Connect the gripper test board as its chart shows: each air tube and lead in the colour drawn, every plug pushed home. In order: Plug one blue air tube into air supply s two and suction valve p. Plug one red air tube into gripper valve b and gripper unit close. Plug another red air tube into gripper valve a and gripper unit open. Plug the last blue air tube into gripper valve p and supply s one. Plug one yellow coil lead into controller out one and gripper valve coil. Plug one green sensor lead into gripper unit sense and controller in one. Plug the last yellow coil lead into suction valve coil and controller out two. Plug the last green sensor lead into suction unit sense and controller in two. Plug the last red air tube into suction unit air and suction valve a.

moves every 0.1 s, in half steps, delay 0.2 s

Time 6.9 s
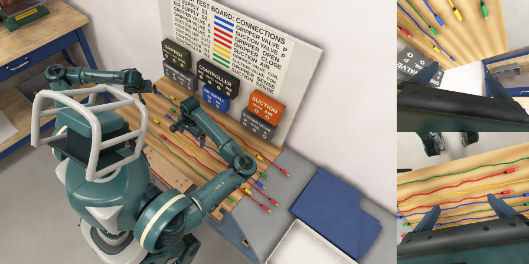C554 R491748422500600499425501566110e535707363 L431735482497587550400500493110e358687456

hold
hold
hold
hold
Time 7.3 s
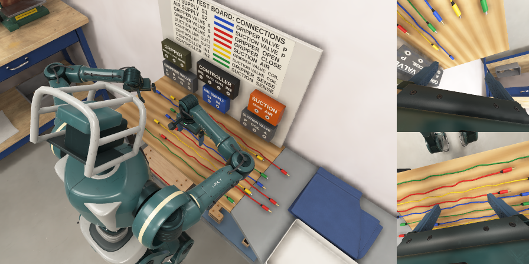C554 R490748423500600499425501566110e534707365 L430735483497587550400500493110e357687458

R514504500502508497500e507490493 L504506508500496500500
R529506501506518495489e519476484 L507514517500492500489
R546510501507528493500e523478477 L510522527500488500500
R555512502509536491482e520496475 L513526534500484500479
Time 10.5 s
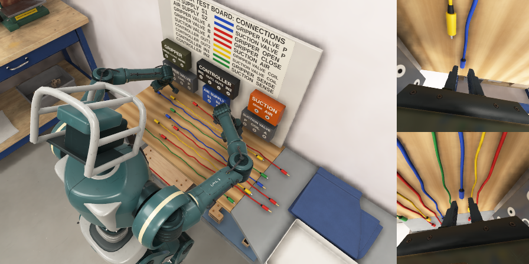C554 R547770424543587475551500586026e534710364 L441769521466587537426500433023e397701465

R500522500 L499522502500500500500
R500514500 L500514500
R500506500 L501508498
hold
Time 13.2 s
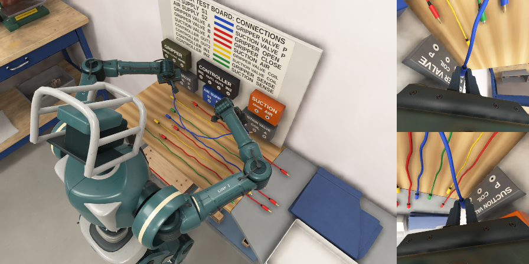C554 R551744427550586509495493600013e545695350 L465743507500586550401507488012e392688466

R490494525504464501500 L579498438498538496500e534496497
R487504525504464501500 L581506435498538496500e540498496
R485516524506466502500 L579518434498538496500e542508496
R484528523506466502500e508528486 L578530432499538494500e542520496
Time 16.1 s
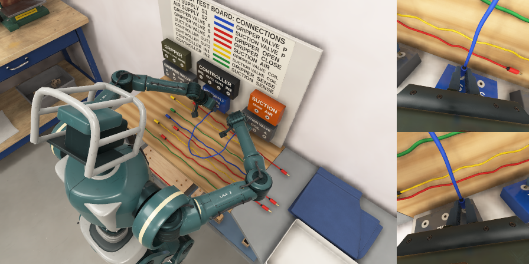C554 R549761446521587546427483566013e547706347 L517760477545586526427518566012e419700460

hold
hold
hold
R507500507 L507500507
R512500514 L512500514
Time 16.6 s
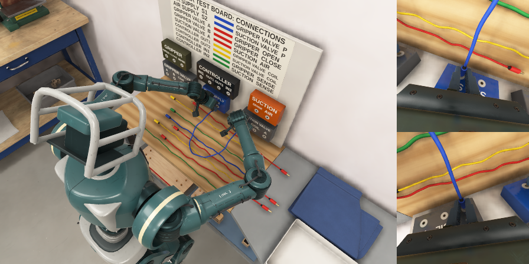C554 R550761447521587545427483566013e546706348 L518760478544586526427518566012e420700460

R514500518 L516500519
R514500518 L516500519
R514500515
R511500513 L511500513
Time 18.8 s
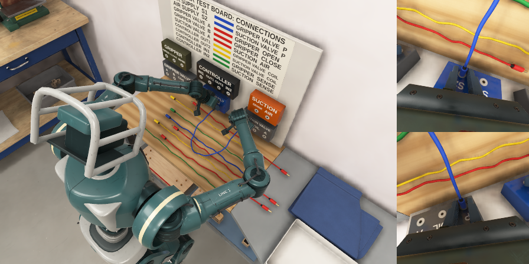C554 R551761449521586546427483566024e545706349 L520759479545585526427518566024e422700459

hold
L500500500
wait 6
R495480489 L489478495e491478506
R493458475500504500500 L478458489502498501497e480468510
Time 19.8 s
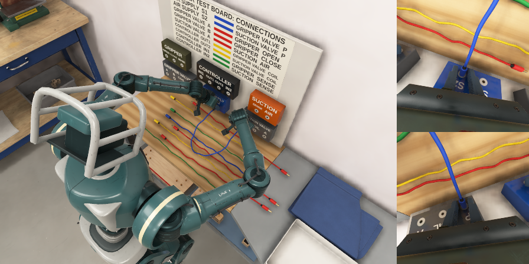C554 R551761449521586546427483566024e545706349 L520759479545585526427518566024e422700459

R501452461498516499500 L469454492503496500507
R513466450497528498500 L467470498504494501505
R525482451497534498500 L473486507506494499500
R532496452497536498504 L480502510507494500497
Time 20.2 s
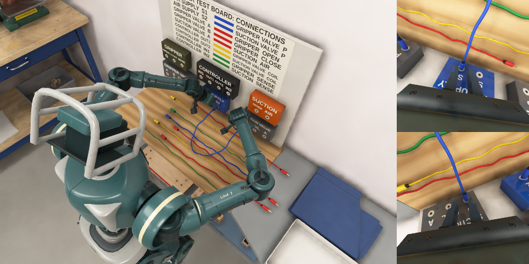C554 R551754443525587543432484572024e548703345 L515752478544585529426517565021e418696461

R535506454497538498500 L482510514507492500500
R537510455495538497497 L484510516507492500497
R540510455495538497500 L483512517507492500500
R540510455497538498500 L481512516507492500500
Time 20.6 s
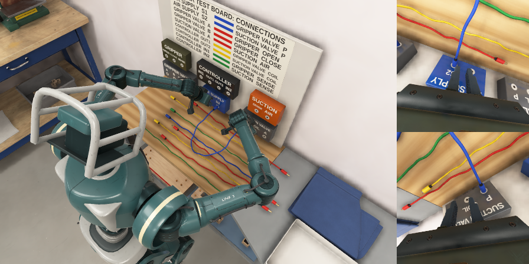C554 R558753433537587533453486587028e550701341 L510752480543583535423514562012e414695463

R539512452496536499500 L481514516509492501500
R540512450494536498500 L481514516510492500496
R541512453494538498500 L484514516508492499500
R538512453496538499500 L483512517507492500500e496496502
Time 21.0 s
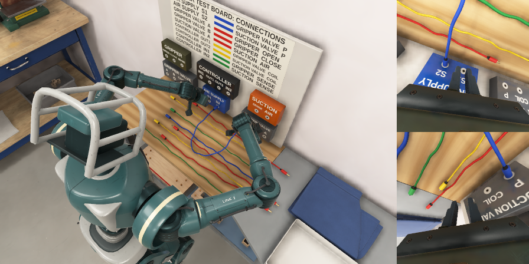C554 R566755423546587519479490597025e551701338 L506755483540581542419510558008e412696463

R539512452496538499500e501504496 L481512516509492501500e496498502
R540512450496536499500e501500498 L481510516509492501494e495502504
R538512453496536499500 L481514516507492500500
R538512453494538501500 L482512519507492500500
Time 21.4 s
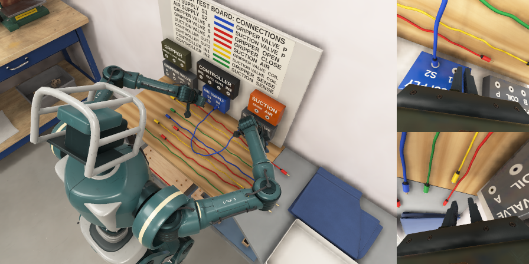C554 R575757413550587503506494600025e551702337 L503757487537578550416506554002e410696463

R540512455494538501500 L483512517507492500500
R539514456494536501500 L483514517507494500500
R536518457494536501500 L483518517509494501500
R533522460497534500500 L484522518506494502500
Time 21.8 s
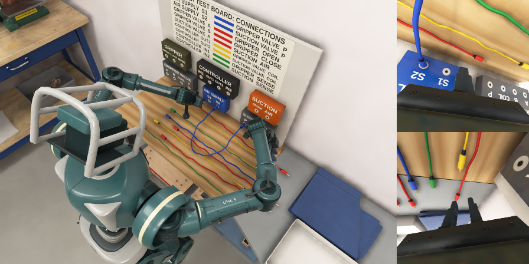C554 R583760403548587486533497594025e551702336 L499760490534576556413503549000e409697464

R529530469497528500500 L493528517504496501500
R522532476497520500500 L498530516504496501500
R511522488 L500522510
hold
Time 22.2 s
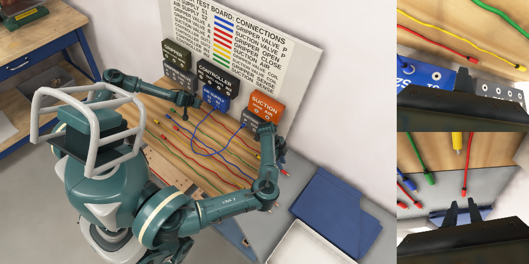C554 R590765396542586473553500585025e550704337 L496765494531573560411500546000e408700464

R500500500500500500500
R500500500
hold
hold
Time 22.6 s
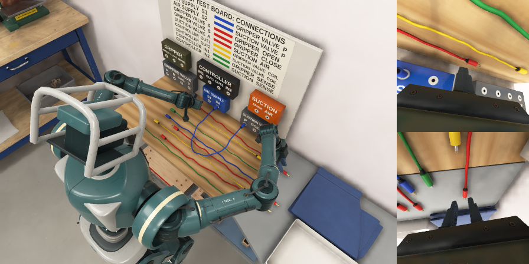C554 R591767395542586472555500583025e550706338 L496767495531573561411500545000e409702463

hold
hold
L502500501
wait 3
L505506506
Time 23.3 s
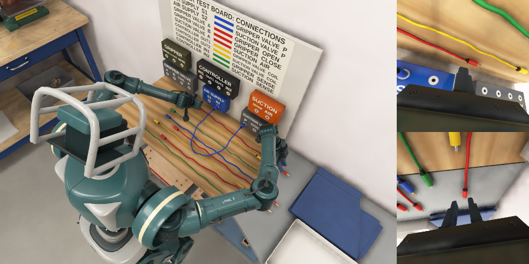C554 R591767395542586472555500583025e550706338 L496767495531573561411500545000e409702463

L511514515
L517524524e525508493
L517530527498500499500
L515528520
L507526510
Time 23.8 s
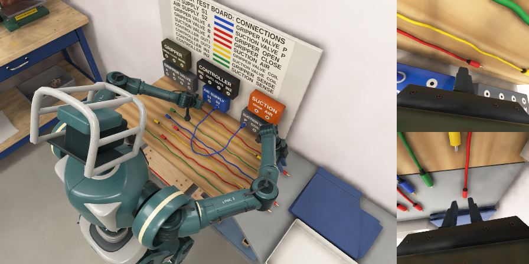C554 R591767395542586472555500583025e550706338 L498770498531573561411500545000e412703463

L500516497
L489508487
L478500479
L473500473
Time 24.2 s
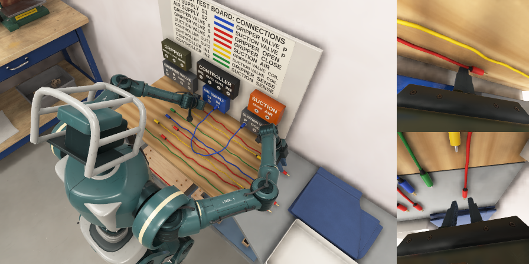C554 R591767395542586472555500583025e550706338 L500775501531573560411500545000e415706461

L470504469
L470504469
L469502471e481490506
L473498476e484486506
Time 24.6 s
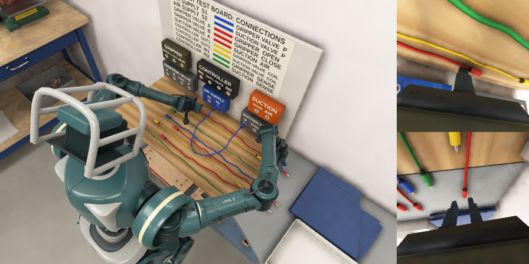C554 R591767395542586472555500583025e550706338 L496774495532573561411501546000e410706463

L483482486499496502500e488488504
L493472495497492500514e496488502
L496474502494482501507
L496482502493472500506
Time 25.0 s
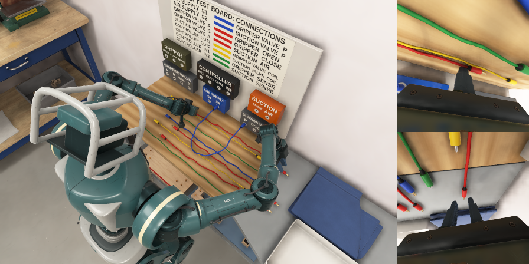C554 R591767395542586472555500583025e550706338 L491773490531573561411500545000e406704464

L494490501493464500500
L493496500493462500496
L490498500492462501500
L491496499490462500504
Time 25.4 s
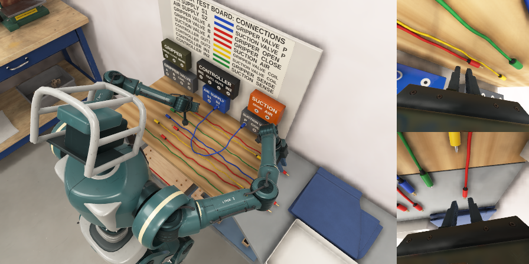C554 R591767395542586472555500583025e550706338 L490769490520576562404502528012e409703463

L492496497491462499500e531498490
L491498499493462500503
L490498497493462500500
L491498496490462500504
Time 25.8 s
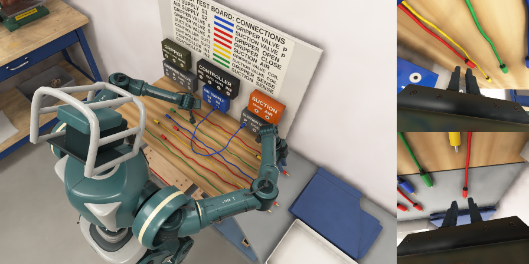C554 R591767395542586472555500583025e550706338 L488768490503580560400503500014e415704462

L492496497490462500500
L492496497493462500503
L491496496493462500500
L491496496493462500500
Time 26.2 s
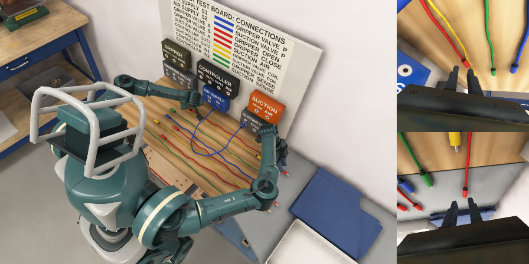C554 R591767395542586472555500583025e550706338 L486768489487584553404502472021e421705459

L495498497493470500500
L497498498494478501500
hold
L500500500500496500505
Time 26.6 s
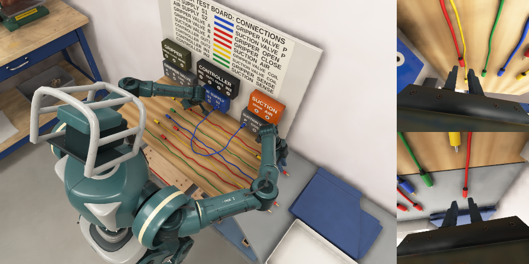C554 R591767395542586472555500583025e550706338 L484767489474586543415501448024e426706457

hold
hold
L500500500500502500497
hold
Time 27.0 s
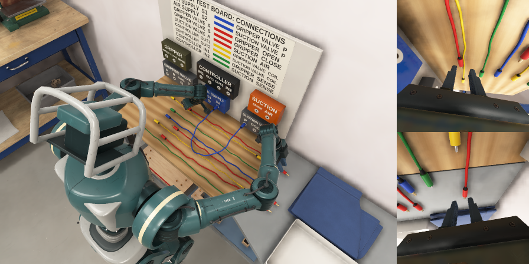C554 R591767395542586472555500583025e550706338 L484767488472587541418500443029e427706456

hold
R502504501 L495502511500498500495e499494502
R506508502 L489504522500494500484e499494502
R509512501500502500500 L481508538500492500500
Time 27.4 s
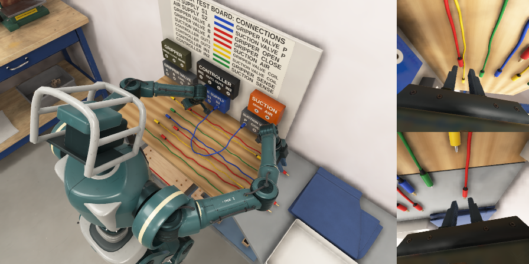C554 R591767395542586472555500583025e550706338 L484767488472587541417500444026e427706456

R512516501 L475512549500490500488
R510516503500502500500 L474516550501490498500
R509514501 L477520543501490498500
R506508502 L486526527
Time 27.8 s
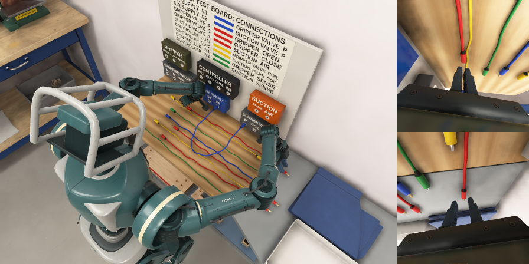C554 R593770395541586472556500583025e549707340 L480768495470587539420500440001e426706457

R503504500 L494528513500498500506
L499522502
L497516498502500501515
L497506493
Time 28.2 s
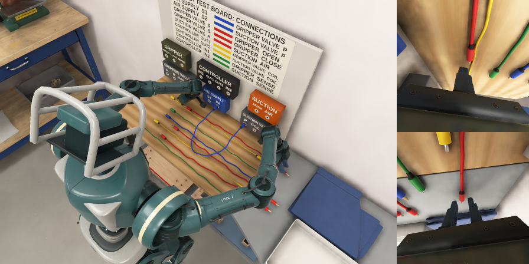C554 R594772395541586471557500582025e549708341 L477773502468587538423500436000e426709456

L495502489500500500516
R500502500 L495502487
R500504500 L498502486500500500504
R500508500 L508502481
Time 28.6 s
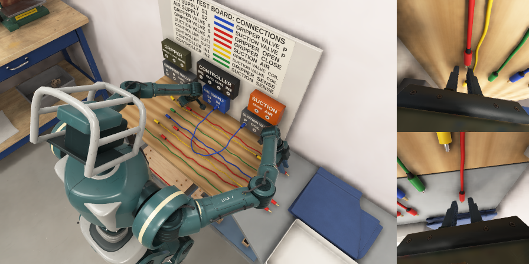C554 R594772395541586471557500582025e549708341 L477775500468586539423500436023e425710456

R502510501 L518502478
R500514503 L526500477
R499516502 L527500475
R500516500 L529500476
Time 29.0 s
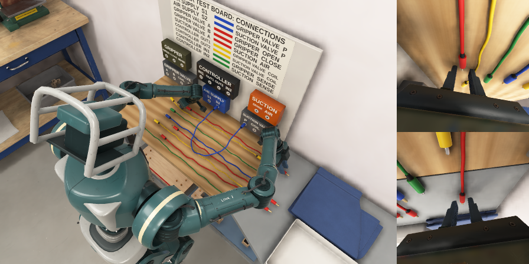C554 R594773395541586471557500582025e548708341 L478776497468586539423500436027e426710456

R501514498 L525500479e526492487
R500510500 L516500487e516494492
hold
hold
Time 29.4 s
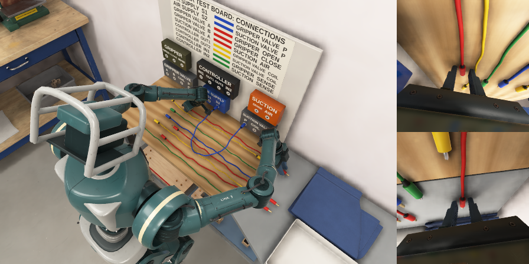C554 R594776395541586471557500582025e548710342 L484776492468586539423500436027e431710453

R500500500502502501475 L499500502498500499472
hold
L500500500500500500500
hold
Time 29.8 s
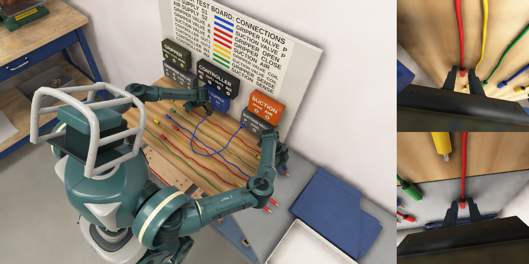C554 R594777395541587471557500582021e548710342 L484776492468587538423500436022e432710453

hold
L500500500
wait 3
Le495522497
Le495536494
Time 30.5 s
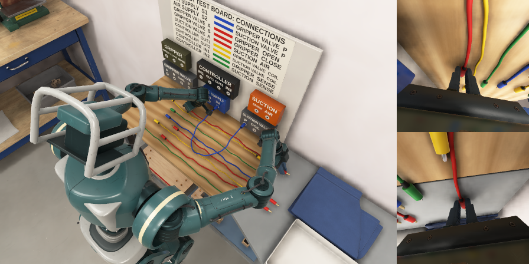C554 R594777395541587472557500582013e548710342 L484776492468587538423500436013e432710453

L500500500e493540490
Le498536489
L500500500e499536487
Le500536486
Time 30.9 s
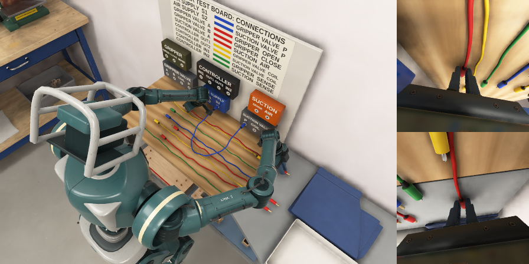C554 R594777395541587471557500582013e548710342 L485775492468587538423500436013e431716451

Le500532486
Le503532482
Le504532481
Le504528481
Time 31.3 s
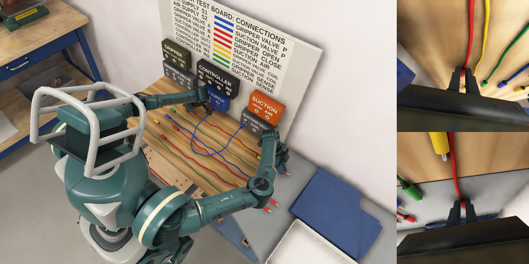C554 R594777395541587471557500582013e548710342 L484775492468587538423500436013e431723449

hold
hold
hold
R496476499501498498500 L496476499501502498500
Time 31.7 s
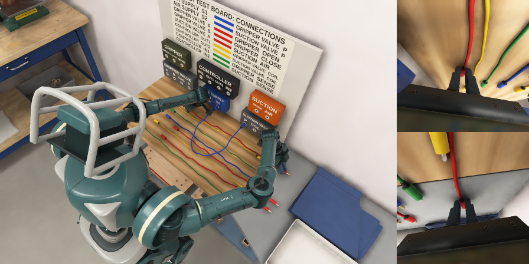C554 R594777395541587472557500582013e548710342 L484776491468587538423500436013e431728445

R485454497501496498500 L488456496502506497500
R461446492504492498500 L467458491506514492500
R436452486505488496500 L447474484508522489500
R420458482506486495500 L431484480508526486500
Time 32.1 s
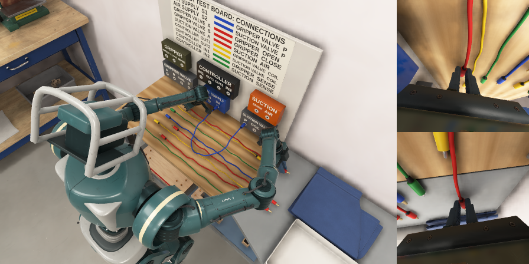C554 R593772395542587473556499583013e549708339 L484771491470587540422502438013e429728447

R408462481508486496500 L423488474508526486500
R402466482507486497500 L418494474506528485500
R401466484507484497500 L418498474506528485500
R400466485508484496500 L419498476506528485500e361494502
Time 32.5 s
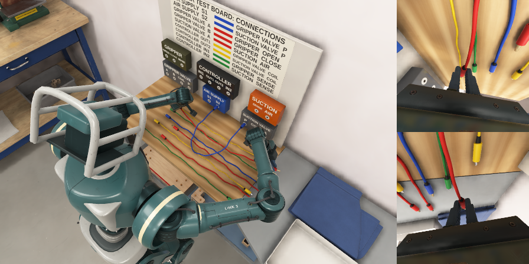C554 R577763392547586482547493588013e553704327 L470766487486586550413513453013e405736453

R399466487508484496500 L420498475504530483500
R398464491510484497500 L423498474503530482500
R399462497510482497500e500480514 L424498475503530482500
R400458502511482498500e499452529 L429496479503530482500
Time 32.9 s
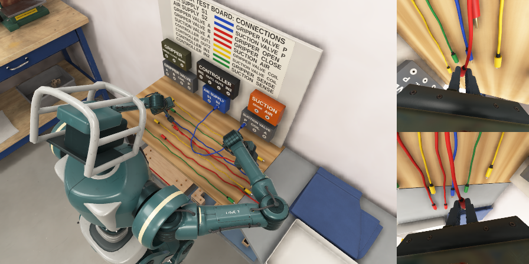C554 R556756388551586493536486592013e554702322 L454765481508583555407526473013e376735453

R400456505511480498500e494432540 L433494480500530483500
R402452514511478498500e487418550 L440490481498530482500
R404450520511476498500e482424556 L446488483500532480500
R409446531513476499500e474424557 L456488486498532479500
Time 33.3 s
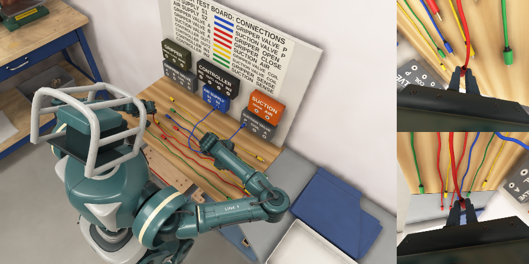C554 R535747388553584507523477595013e554693326 L439765476530580552408538495013e347720447

R414444542516474499500e471440558 L467482488497532480500
R425448547514476500500e474460550 L479484492494530484500
R438454549514478500500 L491484496495526487500
R462468537510484500500 L498488499497516490500
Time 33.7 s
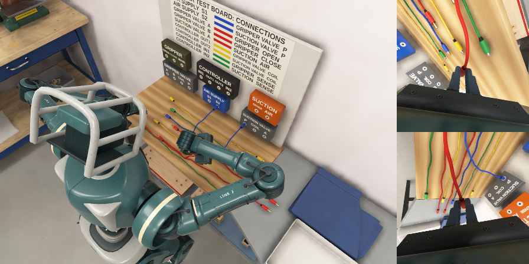C554 R516735394552582525505468595013e549678338 L429762473552574542415551515013e334688441

R483486517504492501500
hold
hold
hold
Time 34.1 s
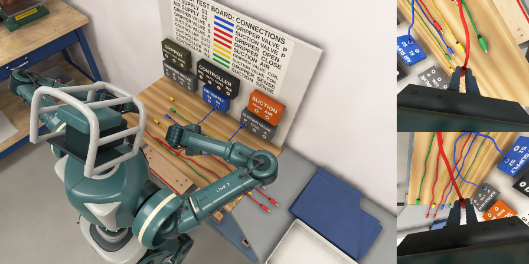C554 R507729401548580536495462592013e545674344 L428759473562571533421557524013e334679438

hold
B500504500
B500509500
B500515500
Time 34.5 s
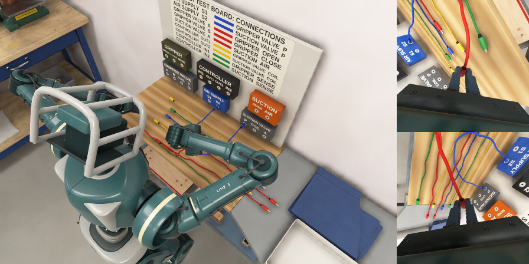C554 R507729401548580536495461592013e545674344 L428759473562571534421557524013e334679438

B500521500
B500526500
B501529500
B501532500
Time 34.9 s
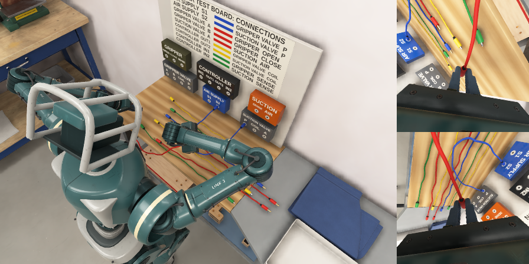C554 R503729405548580536495461592013e541674348 L424759476561571534421557524013e329679442

B501535500
B500537500
B500537501
B500537501
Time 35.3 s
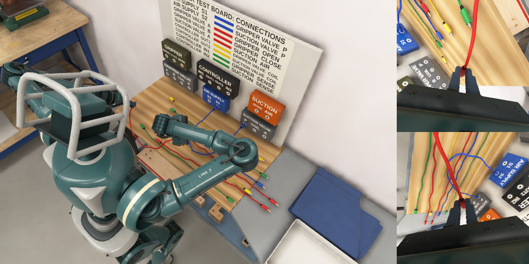C554 R493729414548580536495461592013e531674357 L414759485561571534421557524013e320679451

B501536500
B501533500
B501530500
B500527500
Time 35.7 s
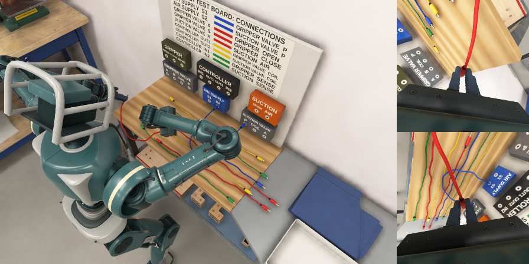C554 R481729425548580536495461592013e519674368 L402759496561571534421557524013e308679461

B500523500
B500518500
B500513500
B500507500
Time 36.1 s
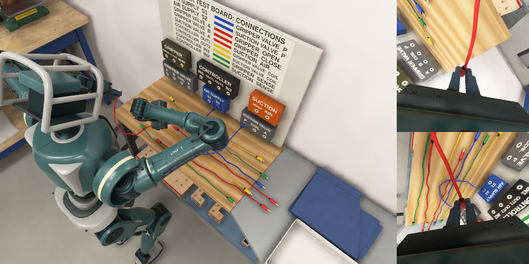C554 R472729432548580536495461592013e511674376 L393759504562571534421557524013e299679469

hold
hold
hold
Le497508498
